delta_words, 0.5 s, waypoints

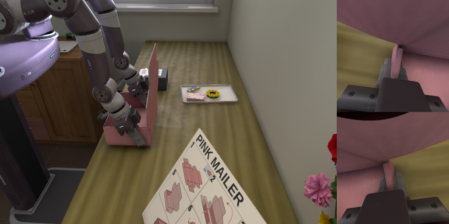R -102 565 644, 43 90 -2, -6 0 -100, 13. L -92 566 884, 43 90 -2, -6 1 -100, 13. Base. Camera 1383, 0 57 82, 100 1 0

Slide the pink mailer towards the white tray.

R right 1 tipaway 0 close 9 L right 1 down 2 away 2 tipaway 0 close 9 B501500500
